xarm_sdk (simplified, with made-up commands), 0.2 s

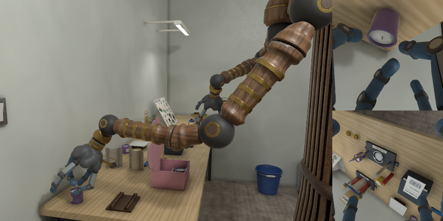R 422 -559 238, 17 -55 -82, 61 71 -35, 195, tips 0 -110 179, 110 0 179, 0 109 179, -110 0 179. L 899 244 83, 53 18 -83, -84 19 -50, 7, tips 0 40 179, 69 0 179, 0 13 156, -84 0 179. Base. Camera 316 1092 514, 23 -96 -14, -97 -23 0
right.set_servo_cartesian([422.2, -559.5, 238.2, -156.8, 26.9, 150.4])
right.set_gripper_position(850)
right.move_thumb(0.0, -109.5, 178.7)
right.move_index(110.0, -0.3, 179.0)
right.move_middle(0.4, 109.5, 179.2)
right.move_ring(-109.9, 0.0, 179.1)
left.set_servo_cartesian([898.9, 244.2, 83.4, -148.7, 14.6, -94.1])
left.set_gripper_position(31)
left.move_thumb(0.0, 40.0, 179.3)
left.move_index(69.3, 0.1, 179.3)
left.move_middle(0.1, 13.2, 156.4)
left.move_ring(-84.4, -0.1, 178.9)
base.move(0.0, 0.0, 0.0)

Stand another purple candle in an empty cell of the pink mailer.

right.set_servo_cartesian([422.1, -559.7, 238.1, -156.8, 26.8, 150.4])
right.move_thumb(0.0, -109.0, 178.9)
right.move_index(110.1, -0.3, 179.3)
right.move_middle(0.4, 109.4, 179.3)
right.move_ring(-109.5, 0.0, 179.2)
left.set_servo_cartesian([899.4, 244.1, 69.6, -148.6, 14.6, -94.1])
left.move_thumb(0.0, 39.7, 178.7)
left.move_index(69.0, 0.1, 179.3)
left.move_middle(0.1, 12.7, 156.7)
left.move_ring(-84.1, -0.1, 179.0)
